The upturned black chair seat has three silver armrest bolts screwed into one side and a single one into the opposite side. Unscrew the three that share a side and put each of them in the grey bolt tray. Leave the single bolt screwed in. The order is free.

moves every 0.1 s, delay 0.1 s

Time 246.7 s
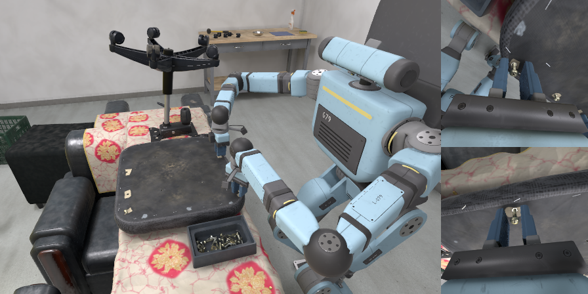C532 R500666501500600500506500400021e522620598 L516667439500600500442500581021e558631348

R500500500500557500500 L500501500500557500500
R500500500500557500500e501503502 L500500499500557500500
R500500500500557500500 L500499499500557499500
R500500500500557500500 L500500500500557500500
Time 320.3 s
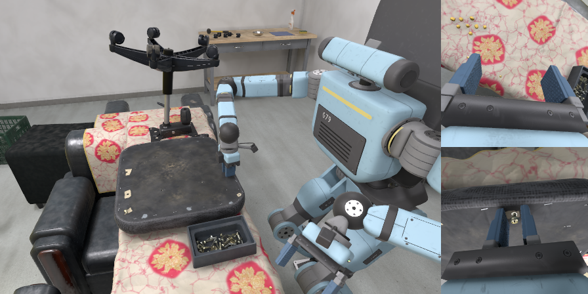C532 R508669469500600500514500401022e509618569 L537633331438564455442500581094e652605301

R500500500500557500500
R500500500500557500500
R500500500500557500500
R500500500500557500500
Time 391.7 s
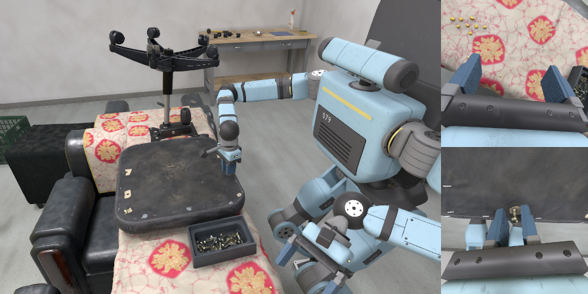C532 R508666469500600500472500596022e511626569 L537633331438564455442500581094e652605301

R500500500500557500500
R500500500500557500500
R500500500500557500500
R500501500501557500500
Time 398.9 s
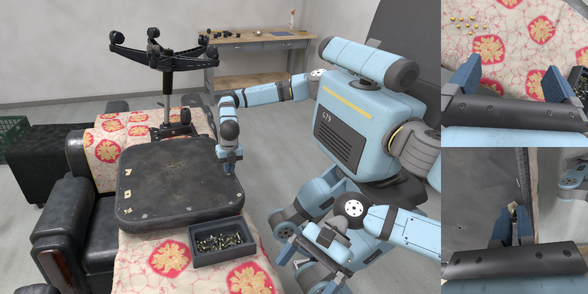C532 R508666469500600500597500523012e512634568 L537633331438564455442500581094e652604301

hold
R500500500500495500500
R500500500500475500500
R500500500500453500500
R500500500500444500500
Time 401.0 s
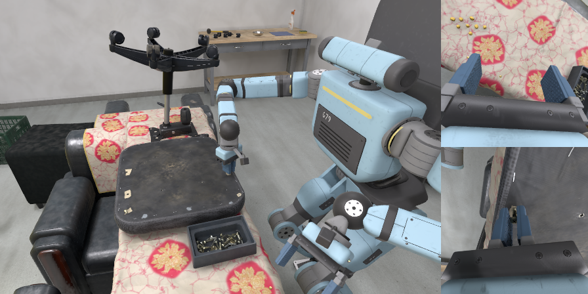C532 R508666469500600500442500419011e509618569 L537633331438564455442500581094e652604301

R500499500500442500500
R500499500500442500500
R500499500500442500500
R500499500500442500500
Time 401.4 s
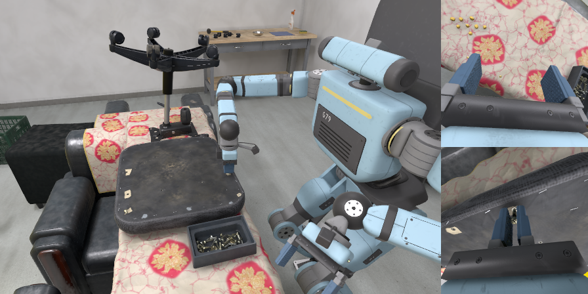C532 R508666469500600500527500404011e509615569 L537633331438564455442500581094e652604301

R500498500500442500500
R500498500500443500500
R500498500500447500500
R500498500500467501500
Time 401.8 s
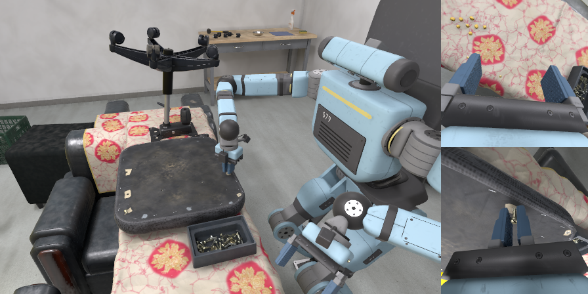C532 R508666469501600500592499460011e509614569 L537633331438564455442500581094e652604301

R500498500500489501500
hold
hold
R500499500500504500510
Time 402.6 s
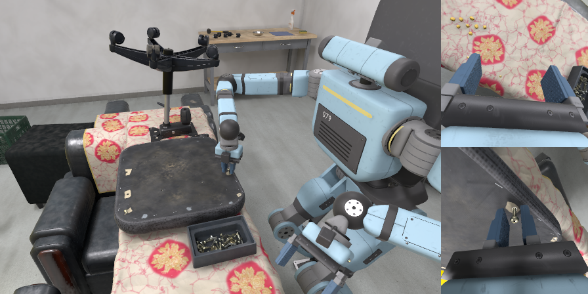C532 R508666469500600500585500448021e509614569 L537633331438564455442500581094e652604301

R500500500500557500500
R500500500500557500500e500502500
R500500500500557500500
R500500500500557500500
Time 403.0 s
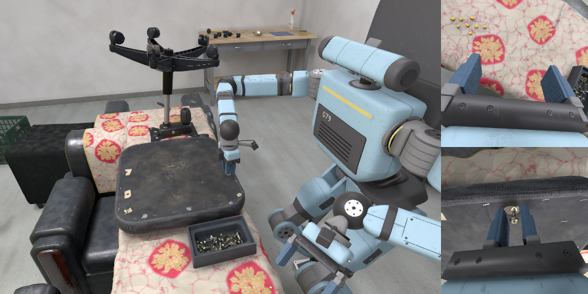C532 R508666469500600500513500401021e509616569 L537633331438564455442500581094e652604301

R500500500500557500500
R500501501500557500500
R500500500500557500500
R500500500500557500500
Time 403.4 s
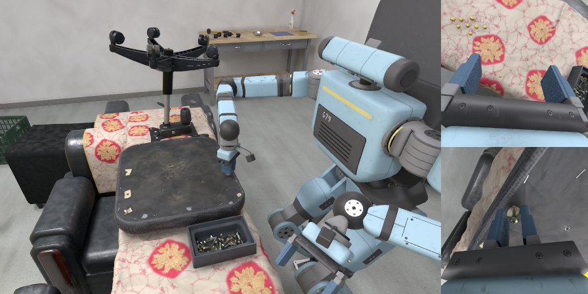C532 R508666469500600500432500427021e510619569 L537632331438564455442500581094e652604301

R500500500500557500500
R500500500500557500500e500502500
R500500500500557500500
R500500500500557500500
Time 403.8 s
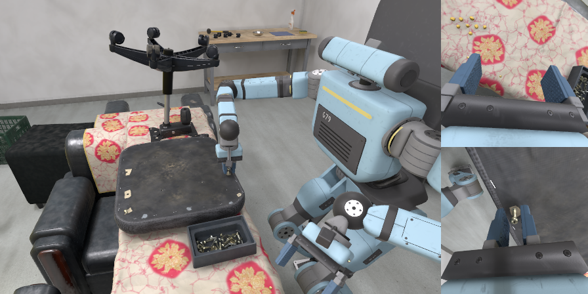C532 R508666469500600500400500507021e510621569 L537633331438564455442500581094e652605301

R500500500500557500500
R500500500500557500500
R500500500500557500500
R500500500500556500500
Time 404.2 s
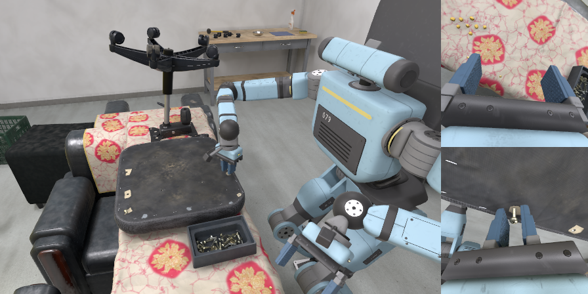C532 R507666469500600500442500582021e510624569 L537632331438564455442500581094e652605301

R500500500500557500500
R500500500501557500500
R500500500501557500500
R500500500500557500500
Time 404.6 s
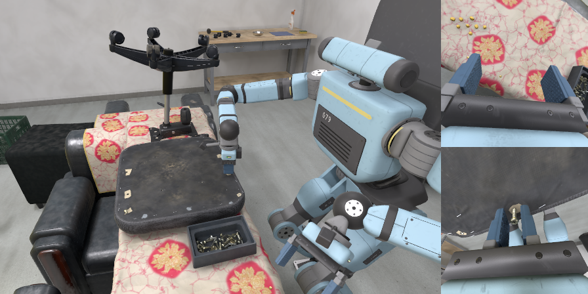C532 R507666469500600500526500596021e511628568 L537633331438564455442500581094e652605301

R501501500500557500500
R500500500500557500500
R500500500500552500479e502507499
R500500500500532500500
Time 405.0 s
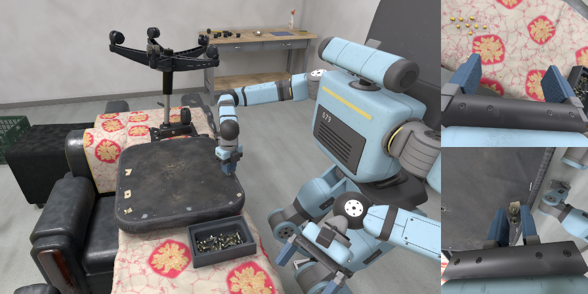C532 R508666469500600500591500541021e512632568 L537633331438564455442500581094e652605301

R500500500500511500500
hold
R500501500500495500500
R500500500500475500500
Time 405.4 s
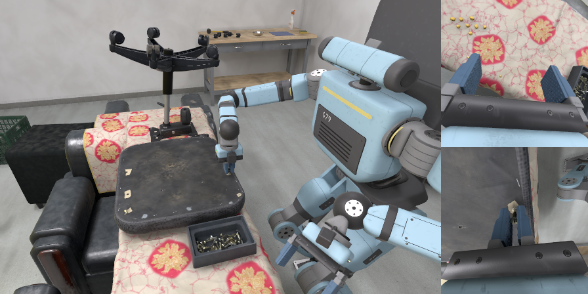C532 R508666469500600500597500524012e512633568 L537633331438564455442500581094e652604301

R500500500500453500500
R500500500500444500500
R500500500500443500500
R500500500500442500500
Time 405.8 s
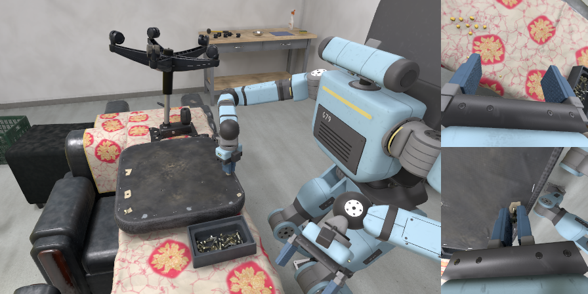C532 R508666469500600500558500582012e511629569 L537633331438564455442500581094e652604301

R500500500500442500500
R500500500500443500500
R500500500500443500500e498489501
R500500500500442500500
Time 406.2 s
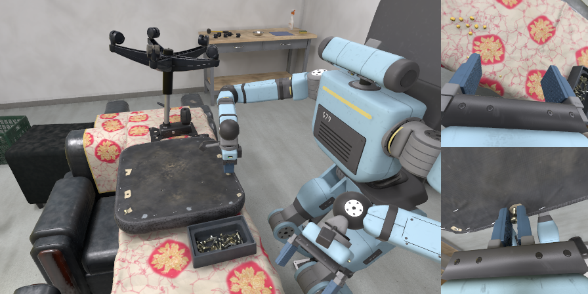C532 R508666469500600500473500596012e511625569 L537633331438564455442500581094e652604301

R500500500500442500500
R500500500500443500500
R500500500500442500500
R500500500500442500500
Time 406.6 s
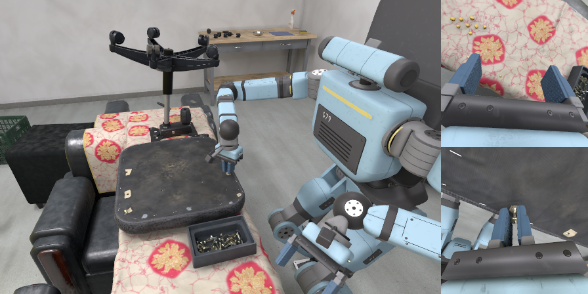C532 R508666469500600500408500539012e510622569 L537633331438564455442500581094e652604301

R500500500499442500500
R500500500499442500500
R500500500500443500500
R500500500500443500500
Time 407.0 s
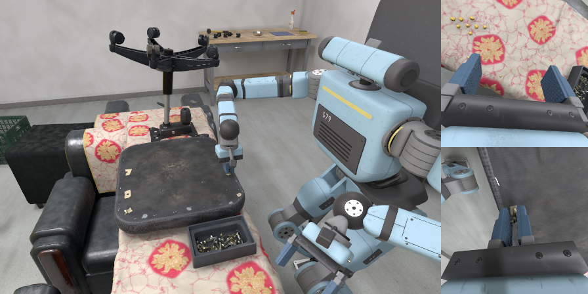C532 R508666469500600500412500452012e510619569 L537633331438564455442500581094e652604301

R500500500500442500500e499492501
R500500500500442500500
R500500500500442500500
R500500500500442500500
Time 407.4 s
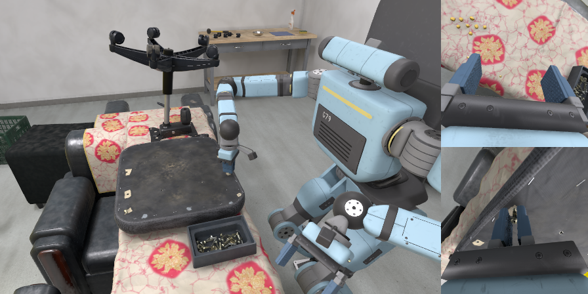C532 R508666469500600500483500401012e509616569 L537633331438564455442500581094e652604301

R500499500500443500500
R500499500500443500500
R500499500500442500500
R500498500500442500500
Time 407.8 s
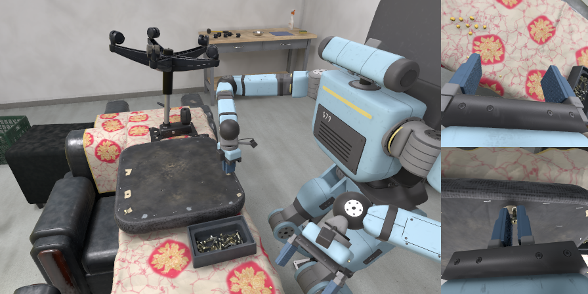C532 R508666469500600500566500425012e509614569 L537633331438564455442500581094e652604301

R500498500500446500500
R500498500500467500500
R500498500500489500500
hold
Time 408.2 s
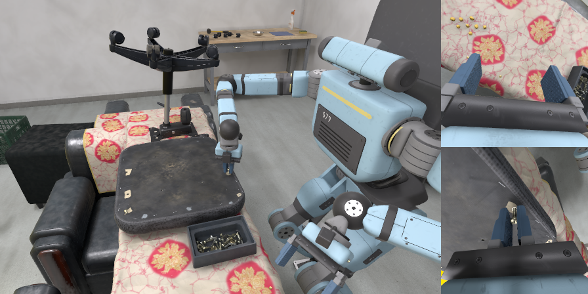C532 R508666469500600500598500478012e509613569 L537633331438564455442500581094e652604301

hold
R500499500500504500510
R500500500500511500500e500499501
R500501500500527500500
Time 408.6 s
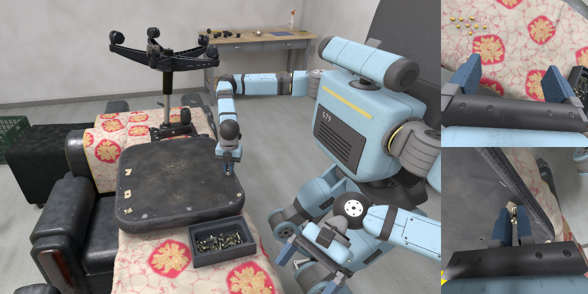C532 R508665469500600500597500474022e509613569 L537632331438564455442500581094e652604301

R500501500500543500500
R500501500500550500500
R500500500500551500500e500502500
R500500500500552500500
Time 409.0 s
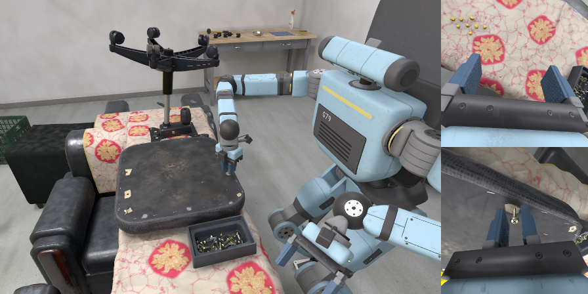C532 R508666469500600500561500421022e509615569 L537633331438564455442500581094e652604301

R500500500500552500500
R500500500500551500500
R500500500500551500500
R500500500500551500500
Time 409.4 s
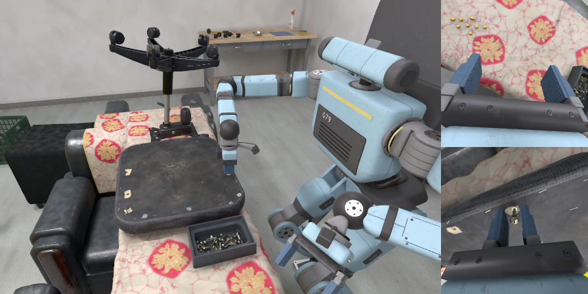C532 R508666469500600500485500401022e509617569 L537632331438564455442500581094e652605301

R500500500500551500500
R500500500500551500500
R500500500500551500500e500501499
R500500500500551500500
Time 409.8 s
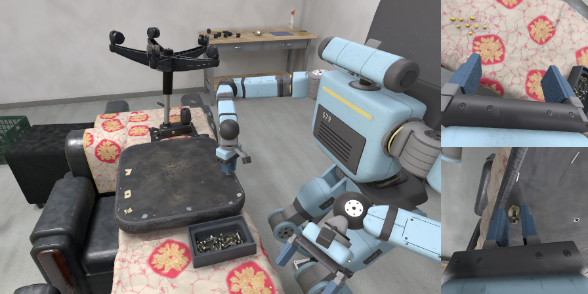C532 R508666469500600500419500441022e509619569 L537633331438564455442500581094e652605301

R500500500500548500478
R500500500500529500500
R500500500500509500500
hold
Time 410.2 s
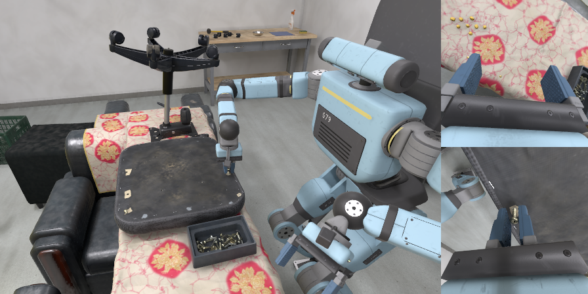C532 R508666469500600500400500493011e510620569 L537632331438564455442500581094e652605301

R500500500500496500500
R500500500500478500500
R500500500500458500500
R500500500500449500500
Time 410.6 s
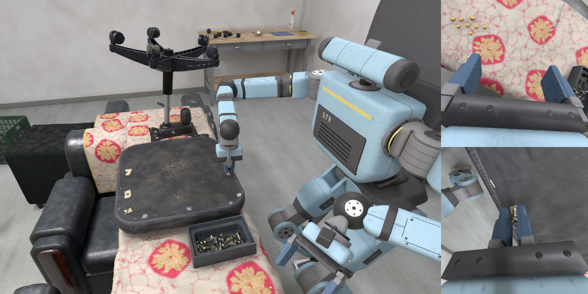C532 R508666469500600500405500469011e510619569 L537632331438564455442500581094e652605301

R500500500500447500500
R500500500500447500500
R500500500500448500500
R500500500500448500500
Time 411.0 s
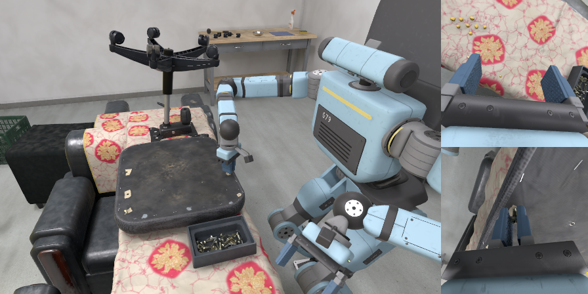C532 R508666469500600500457500410011e509617569 L537633331438564455442500581094e652605301

R500500500500447500500
R500499500500447500500
R500499500500448500500
R500499500500448500500e499491498
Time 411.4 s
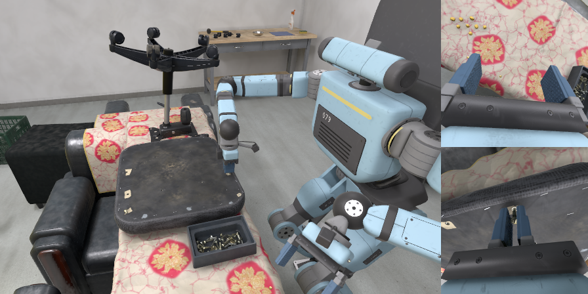C532 R508666469500600500537500407011e509615569 L537633331438564455442500581094e652605301

R500498500500447500500
R500498500500448500500
R500500500500451500500
R500500500500470500500
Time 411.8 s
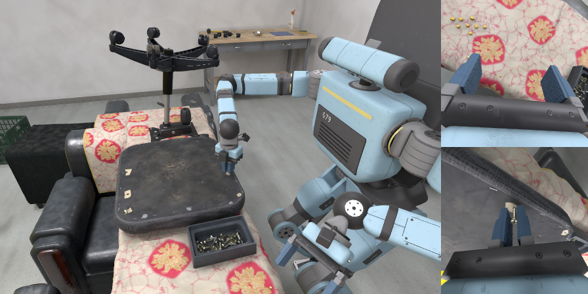C532 R508665469500600500592500462011e509613569 L537633331438564455442500581094e652605301

hold
R500500500500499500500
hold
R500499499
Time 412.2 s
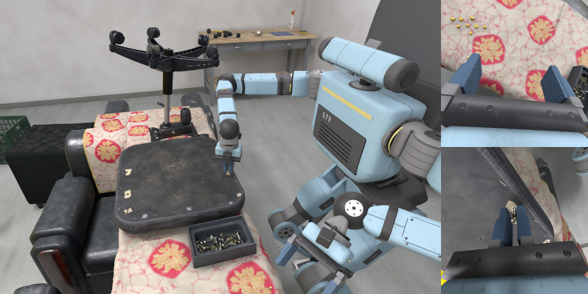C532 R508665469501600500598499479011e509613569 L537633331438564455442500581094e652605301

R500493498500505500500
R500487495500511501500
R500486491498523502500
R500487486496534503500
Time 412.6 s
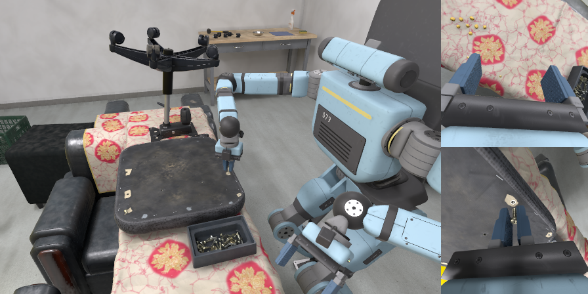C532 R508660466499600499591501460011e508611567 L537633331438564455442500581094e652605301

R499488481492542505500
R499490477489547506500
R500492474486549505500
R499493473484549504500
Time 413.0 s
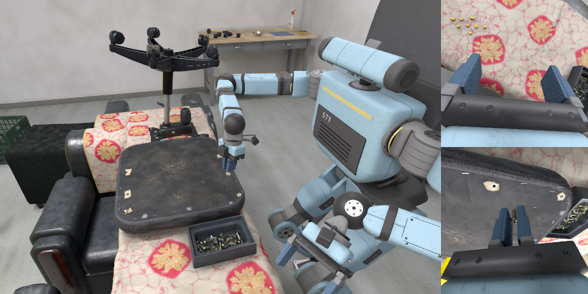C532 R507656457486598488544495410011e507611562 L537633331438564455442500581094e652605301

R499494472482548502500
R499495472481548500500
R500496471479547499500
R500498470477546498500
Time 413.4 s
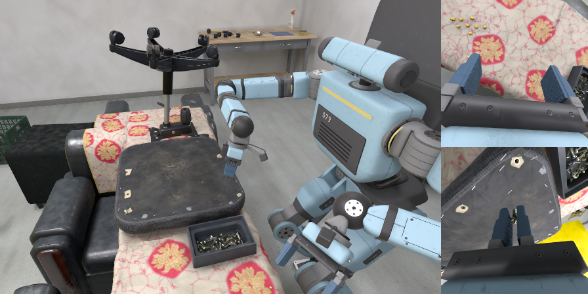C532 R507654444471593476473468409011e507617554 L537633331438564455442500581094e652605301

R499499469475545496500
R499500469473544494500
R499502469472543493500
R499504468471542491500
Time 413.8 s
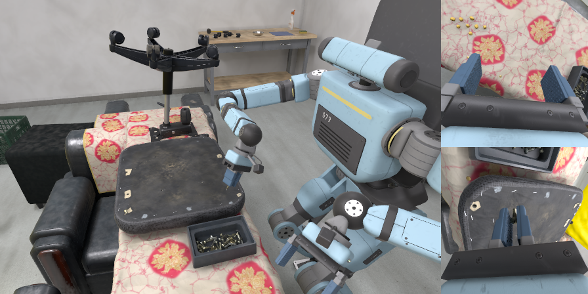C532 R506653430458583465423446466011e509630544 L537633331438564455442500581094e652605301

R500506467469540490500
R500508467469539488500
R500511467469538485500
R499515466470537484500e519531471
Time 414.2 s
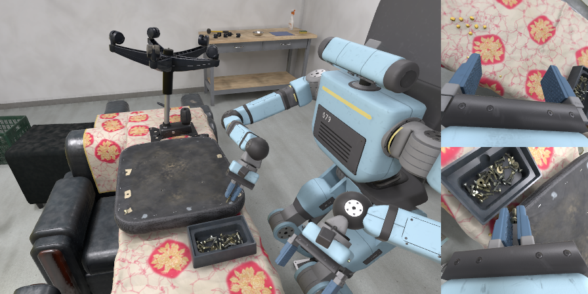C532 R506657415448574456416465540011e516649531 L537632331438564455442500581094e652605301

R500522465474533483500e509507473
R500529465479527484500e502492475
R499534472488516490500e501492480
R498534481496505497500e504500486
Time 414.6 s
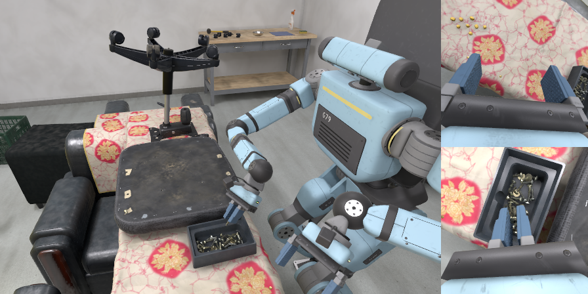C532 R505669400445571455436499577011e519649520 L537633331438564455442500581094e652605301

R498528489e502499493
R499521496e497492497
R499511499e496492500
hold
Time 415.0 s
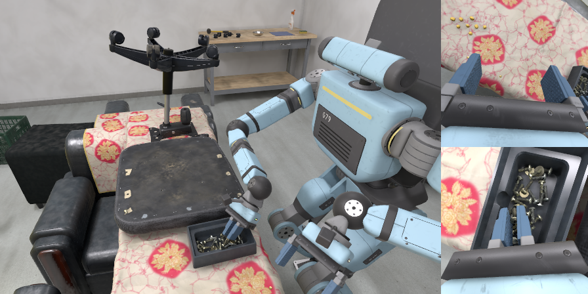C532 R505678397445570455436500577011e519648518 L537633331438564455442500581094e652605301

hold
R500500501500500500512
hold
hold
hold
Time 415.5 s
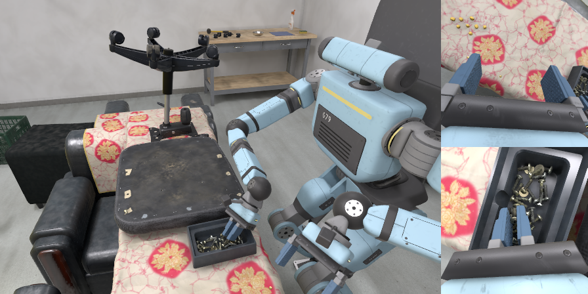C532 R505678397445570455436500577022e519648518 L537633331438564455442500581094e652605301

R500499500
R501492500
R502483501
R502473504
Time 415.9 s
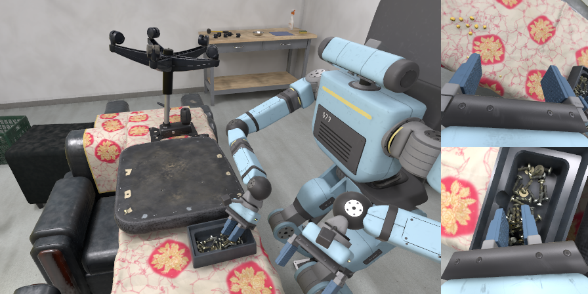C532 R505676397445571455436500577023e518646518 L537633331438564455442500581094e652605301

R503466507500500500503
R505460510500498500500
R506455514499496500531
R507456520498493501500
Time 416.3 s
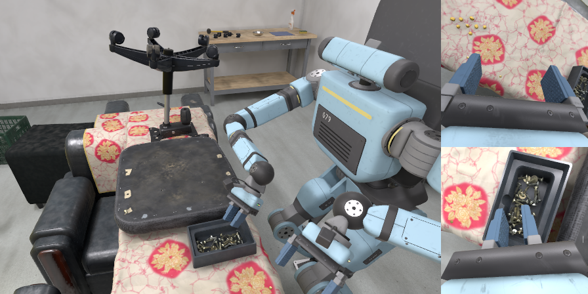C532 R507659401446570453434500575037e514639522 L537633331438564455442500581094e652605301

R508461524497491502536
R508469525497490503500
R508478524498490503518e493490529
R506485519498493502500e495492524
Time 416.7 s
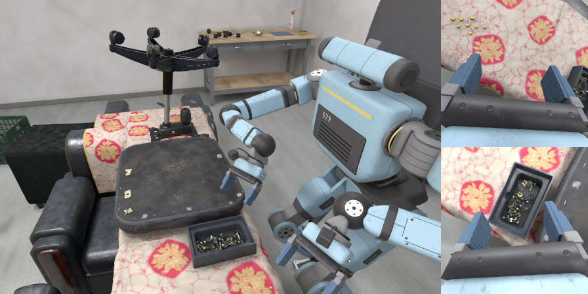C532 R511643412451566443425500566093e510633535 L537633331438564455442500581094e652605301

R504492513499496501500
R502497506499498501500
hold
hold
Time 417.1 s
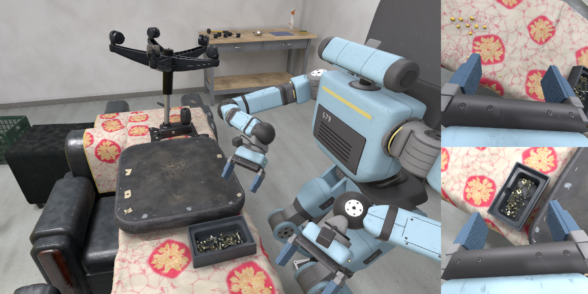C532 R512640417453564439421500561094e510633539 L537632331438564455442500581094e652605301

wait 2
R500500501
hold
R500500500
hold
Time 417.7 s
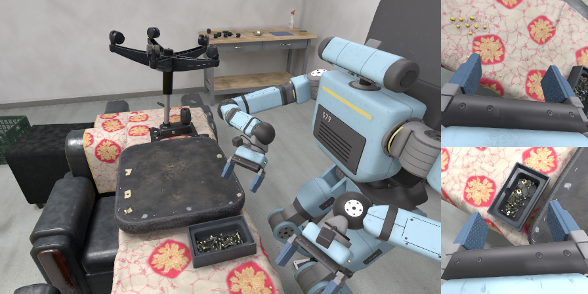C532 R512640417453564439421500561094e510633539 L537633331438564455442500581094e652605301

hold
hold
hold
hold
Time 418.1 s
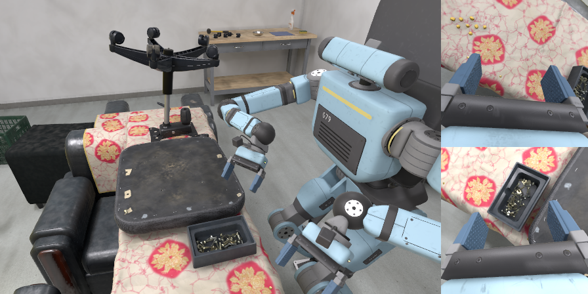C532 R512640417453564439421500561094e510633539 L537633331438564455442500581094e652605301

hold
hold
hold
hold
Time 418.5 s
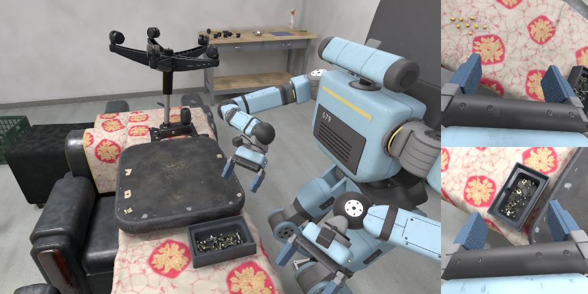C532 R512640417453564439421500561094e510633539 L537633331438564455442500581094e652605301

done
